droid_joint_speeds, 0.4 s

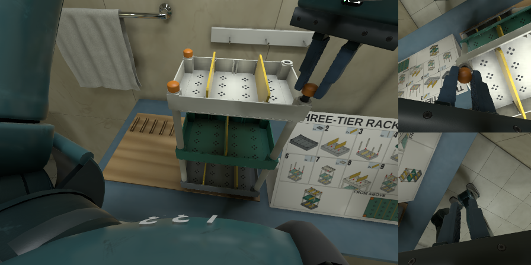R joints 131 72 -121 131 -76 88 -99, 330 -280 253, 1 1 -100, -43 -90 -1, 14. L joints 134 13 -105 90 -47 88 52, 386 -1 408, 0 0 -100, 33 95 0, 19. Torso joints 405. Base. Head 29 47. Camera 99 38 552, 60 33 -73, 48 -88 0

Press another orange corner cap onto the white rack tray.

[-0.01, 0.00, 0.00, 0.00, -0.01, -0.01, 0.00, 0.87, -0.02, 0.00, -0.07, 0.09, -0.02, -0.12, 0.01, 1.00, 0.002, 0.000, 0.000, 0.000, 0.00, 0.00]
